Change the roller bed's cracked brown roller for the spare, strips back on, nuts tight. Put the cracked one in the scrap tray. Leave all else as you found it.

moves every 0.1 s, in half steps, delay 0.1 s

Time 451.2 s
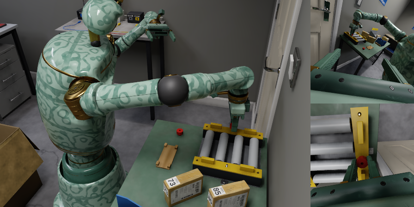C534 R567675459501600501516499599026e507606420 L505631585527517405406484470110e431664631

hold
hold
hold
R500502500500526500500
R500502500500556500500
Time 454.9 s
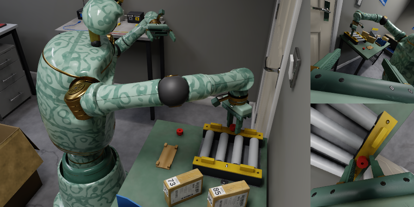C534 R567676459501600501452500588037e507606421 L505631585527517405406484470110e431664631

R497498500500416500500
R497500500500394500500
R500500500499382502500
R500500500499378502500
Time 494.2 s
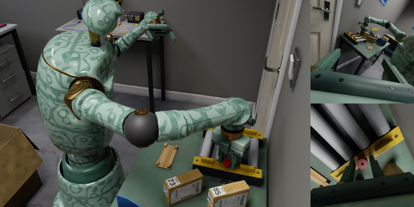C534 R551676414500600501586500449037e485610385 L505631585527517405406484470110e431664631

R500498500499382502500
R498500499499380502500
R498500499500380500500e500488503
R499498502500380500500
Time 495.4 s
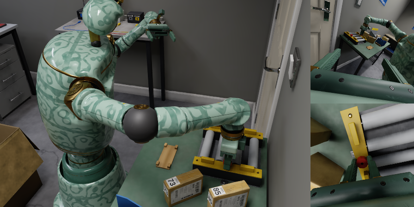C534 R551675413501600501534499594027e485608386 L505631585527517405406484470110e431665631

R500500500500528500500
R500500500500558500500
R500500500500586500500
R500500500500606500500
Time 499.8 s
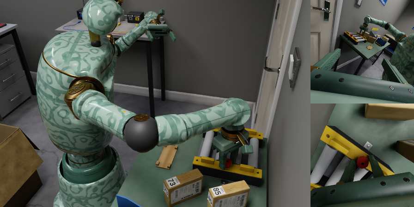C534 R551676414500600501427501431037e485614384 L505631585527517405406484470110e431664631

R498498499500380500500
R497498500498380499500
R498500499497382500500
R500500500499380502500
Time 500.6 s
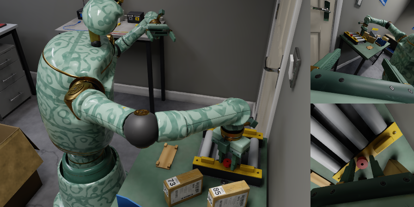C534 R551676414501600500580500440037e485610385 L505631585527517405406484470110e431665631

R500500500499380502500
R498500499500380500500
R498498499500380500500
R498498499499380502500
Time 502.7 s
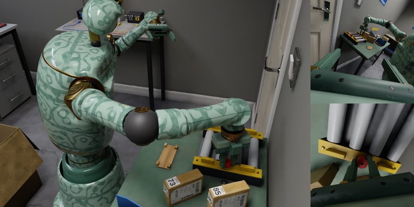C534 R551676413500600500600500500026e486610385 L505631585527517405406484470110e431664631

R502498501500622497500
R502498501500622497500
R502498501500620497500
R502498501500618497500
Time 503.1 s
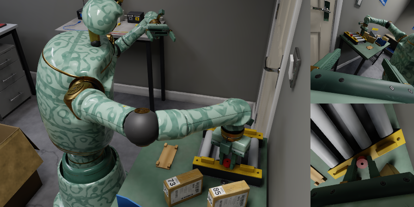C534 R551676413499600501564501423026e486610385 L505631585527517405406484470110e431664631

R502498501500620497500
R502498501500620497500
R503498500500620497500
R503498500498620499500
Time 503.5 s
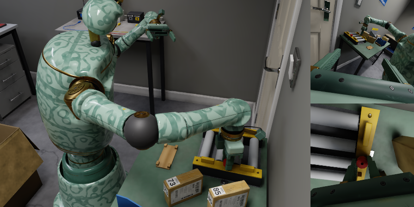C534 R551676413500600501483501402026e485613384 L505631585527517405406484470110e431664631

R503498500498620499500
R503498500498620499500e500500500
R503498500498620499500
R503498500498622499500
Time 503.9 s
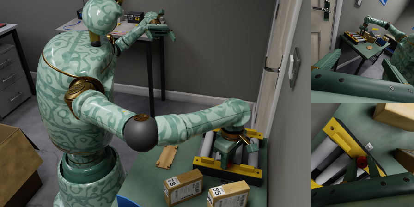C534 R551676414500600502414501450026e485614384 L505631585527517405406484470110e431665631

R503498500498620499500
R503498500498618499500
R503498500500620500500
R502498501500620500500
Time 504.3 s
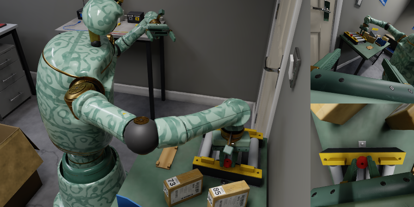C534 R551676413500600501410500543026e485616384 L505631585527517405406484470110e431665631

R502498501500622500500
R502498501501616498500e498504499
R502498501501598498500
R502498501500574500511
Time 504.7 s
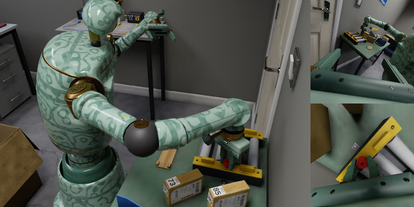C534 R551676413500600501459499591026e485618383 L505631585527517405406484470110e431664631

R502498501500542500500
hold
hold
R497500500501496498500
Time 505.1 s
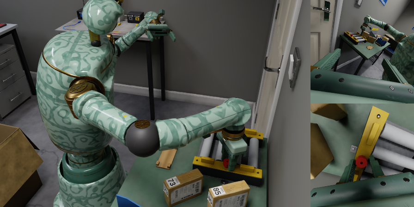C534 R552676414500600501477499597037e486618384 L505631585527517405406484470110e431664631

R497500500500474500500
R498500499498446499500
R500498500498414499500
R498498499500392500500
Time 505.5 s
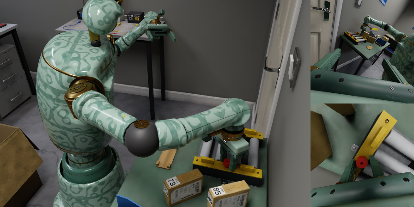C534 R551676414501600501444500583037e485618383 L505631585527517405406484470110e431664631

R498498499500382500500
R498500499499380502500
R499498502499380502500
R499498502500378500500
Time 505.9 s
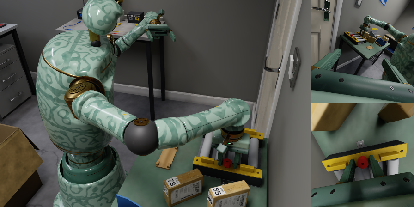C534 R551676414500600501400500501037e486616384 L505631585527517405406484470110e431664631

R500498500500380500500
R498500499500380500500e500484503
R498500499500380500500
R500498500500380500500
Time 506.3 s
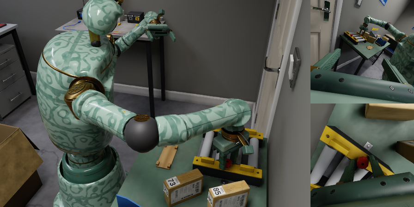C534 R551676414500600501435501424037e486613384 L505631585527517405406484470110e431665631

R500496500498380499500
R498498499498380499500
R497500500500378500500
R500500500499382502500
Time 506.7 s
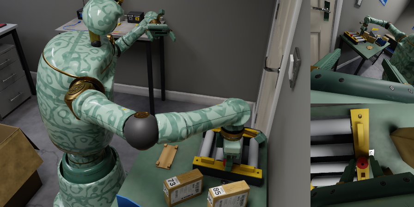C534 R551676414501600501506501400037e485612384 L505631585527517405406484470110e431665631

R500498500499382502500
R500498500500380500500
R498498499500380500500
R498500499500380500500
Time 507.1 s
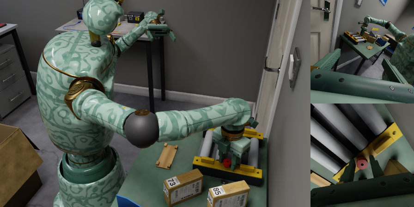C534 R551676413501600500579500439037e486611385 L505631585527517405406484470110e431665631

R500498500500380500500e502488504
R500498500499378502500
R498498499499378502500
R497500500500380500500
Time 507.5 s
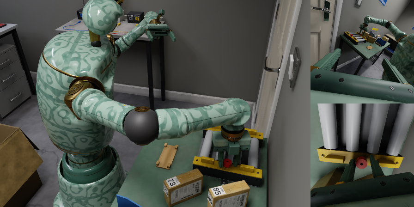C534 R552676413501600500595499532037e486609386 L505631585527517405406484470110e431664631

R499498502500380500500
R500498500499384502500
R500498500499402502500
R498500499500426500463
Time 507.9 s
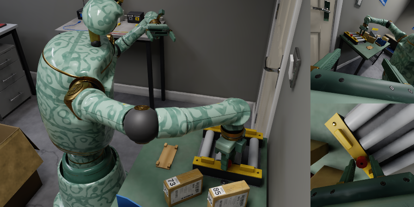C534 R552676414501600500552499585037e486608386 L505631585527517405406484470110e431665631

R498500499500458500500
R499500502500484500500
hold
hold
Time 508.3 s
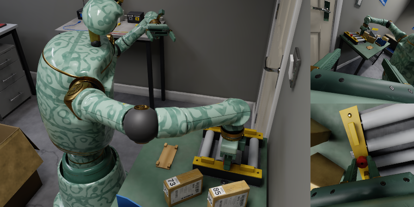C534 R551676413501600501535499594026e485608386 L505631585527517405406484470110e431664631

hold
R500498500500528500500
R499498502500558500500
R499498502501588498500
R499498502501608498500e498500499
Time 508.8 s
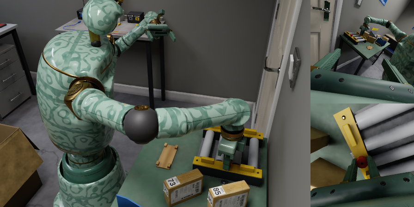C534 R551676413501600500558499581026e485609385 L505631585527517405406484470110e431665631

R499500502501618498500
R500500503501620498500
R500500503501620498500
R500500503501620498500
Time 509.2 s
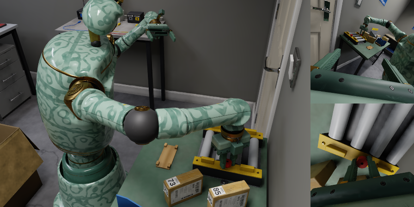C534 R551676413500600500600500510026e486609386 L505631584527517405406484470110e431664631

R502500501501620498500
R502500501500620497500
R503500503500622497500e498502499
R503500503500622497500
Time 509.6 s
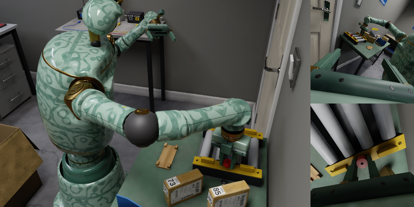C534 R551676413499600501572501431026e486611385 L505631585527517405406484470110e431664631

R503500503500620497500
R503500503500618497500
R504500501500620497500
R504500501498622499500
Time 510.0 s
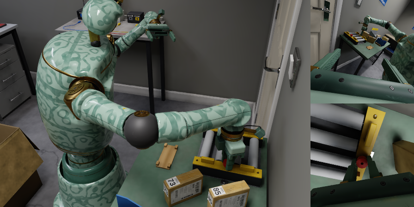C534 R551676413499600502494501400026e486613385 L505631584527517405406484470110e431664631

R503500500498622499500
R503500500498620499500
R503500500498620499500e498502499
R503500500498620499500
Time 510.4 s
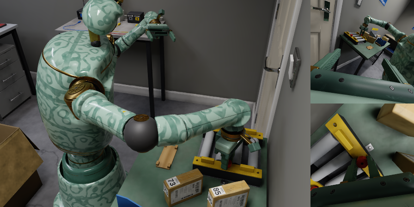C534 R551676414500600502420501441026e485614384 L505631585527517405406484470110e431665631

R503500500498620499500
R503500500498622499500
R503500500498620499500
R503500500500620500500
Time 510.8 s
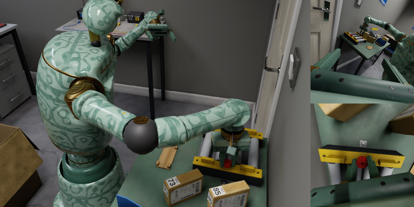C534 R551676414501600502403500523026e485616383 L505631585527517405406484470110e431665631

R500500500500620500500
R500500500500618500500e498504499
R500500500500600500500
R500500500500576500511
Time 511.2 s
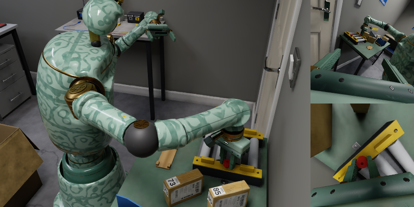C534 R551676413501600501453499588026e485618383 L505631585527517405406484470110e431664631

R500500500500540500500
R499500502500514500500
hold
R498498499500496500500
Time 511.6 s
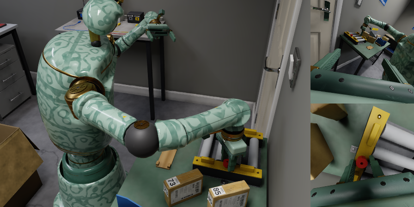C534 R551676414501600501477499597037e485618383 L505631585527517405406484470110e431664631

R500500500500474500500
R500500500500448500500
R500498500500418500500
R498498499500396500500
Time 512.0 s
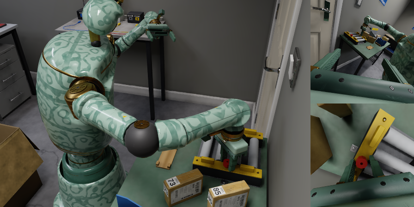C534 R552676414501600501453499588037e485618383 L505631585527517405406484470110e431664631

R498498499498386499500
R498498499498384499500
R499498502499384502500
R499500502499384502500
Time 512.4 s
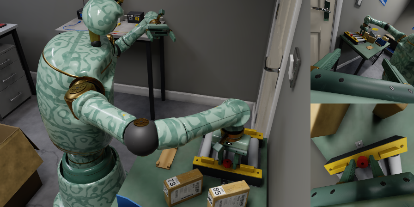C534 R551676413501600501403501526037e485616384 L505631585527517405406484470110e431664631

R500498500500382500500e500486503
R498498499500382500500
R498498499500382500500
R500500500500382500500
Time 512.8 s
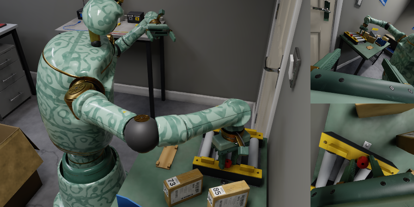C534 R551676414500600501417501445037e486614384 L505631585527517405406484470110e431665631

R500500500500384500500
R499498502500384500500
R497498500498382499500
R498498499500384500500
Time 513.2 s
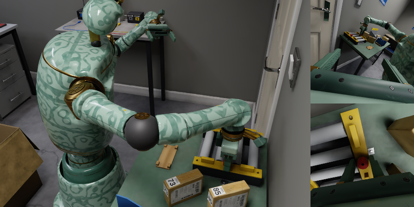C534 R551676414500600501486501401037e486613385 L505631585527517405406484470110e431665631

R498500499500386500500
R500500500500384500500e502488504
R500498500500384500500
R500498500500384500500
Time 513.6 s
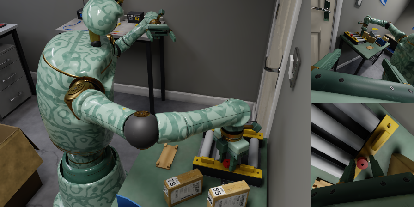C534 R552676414500600501572500431037e486611385 L505631585527517405406484470110e431664631

R498498499500384500500
R498498499500388500500
R500498500500404500500
R499500502500428500463
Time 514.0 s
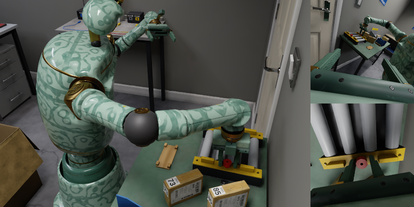C534 R551676413501600501600499495037e486610385 L505631585527517405406484470110e431664631

R500500500498460499500
R500500500498484499500
hold
hold
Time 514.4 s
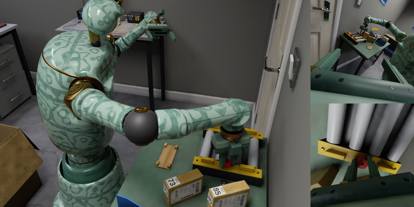C534 R551676414501600501598499521026e485609385 L505631585527517405406484470110e431664631

hold
R501498498500528500500
R501498498500558500500
R500498497500588500500
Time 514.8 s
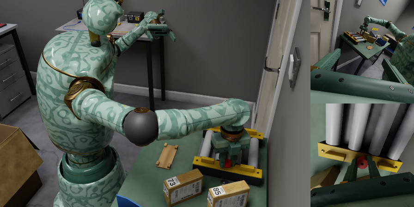C534 R551676414501600501600499502026e485610385 L505631585527517405406484470110e431665631

R501498498500610500500e502500501
R501498498500622500500
R501498498500622500500
R501498498500624500500
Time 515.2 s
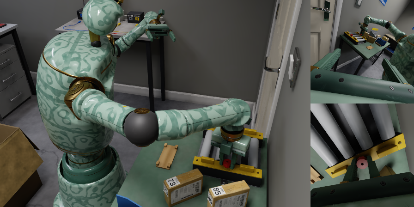C534 R551676414500600500570500429026e486611385 L505631585527517405406484470110e431665631

R501498498500626500500
R501498498500624500500
R501498498498624499500
R500498500500624497500e498500499
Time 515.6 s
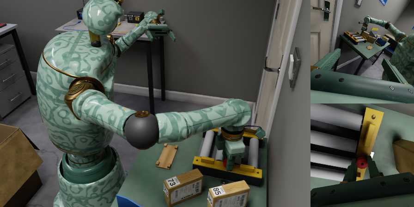C534 R551676413500600501490501401026e486613385 L505631585527517405406484470110e431665631

R500498500500622497500
R500498500498624499500
R500498500500622500500
R500498500500622500500
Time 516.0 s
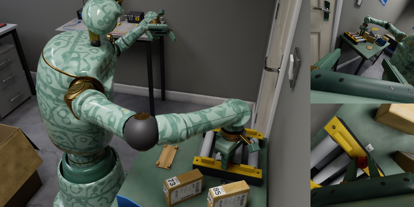C534 R551676413500600501416501445026e485614384 L505631585527517405406484470110e431664631

R500498500500620500500
R500498500500622500500
R502498501500618500500
R502498501501602498500
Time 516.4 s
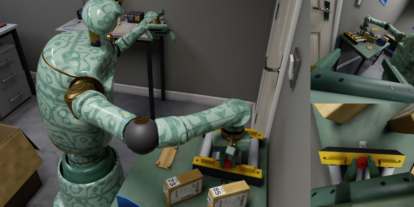C534 R551676413500600501403500526026e486616384 L505631585527517405406484470110e431664631

R502498501500580497500
R501498498498548499500
hold
hold
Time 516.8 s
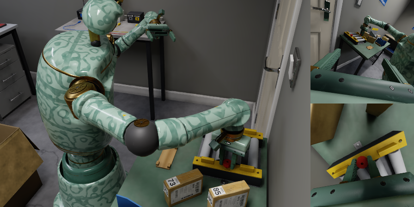C534 R551676413500600500419500559027e485617384 L505631585527517405406484470110e431664631

hold
R501498498501518498500
R501498498501534498500e500496500
R501498498500542500500
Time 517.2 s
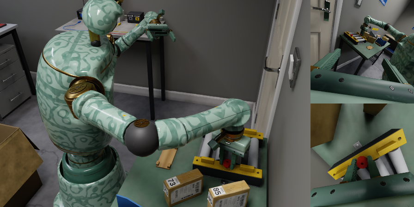C534 R551676413500600501426500568027e485617383 L505631585527517405406484470110e431664631

R500498500500540500500
R501498498500526500500
hold
hold
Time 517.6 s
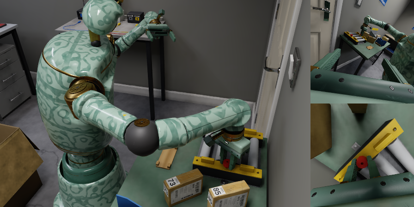C534 R551676413500600501439499579026e486617384 L505631585527517405406484470110e431664631

hold
R500498500498504499511
hold
hold
